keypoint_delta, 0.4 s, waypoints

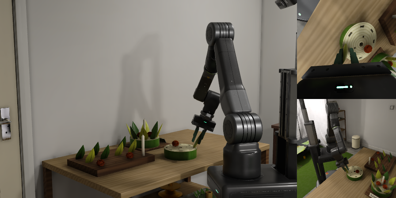R 235 453 1899, -36 93 2, -93 -37 3, 21. Base. Camera 533, 0 13 99, 100 1 0

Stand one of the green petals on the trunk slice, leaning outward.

R517435496498499507498498505
